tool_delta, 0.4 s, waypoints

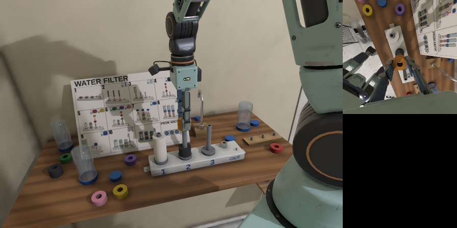R 22 334 586, 0 100 0, -19 0 98, 39. Base. Camera 1367, -2 47 88, 100 5 0

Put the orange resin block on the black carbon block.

R500500510502499501495 B500500500
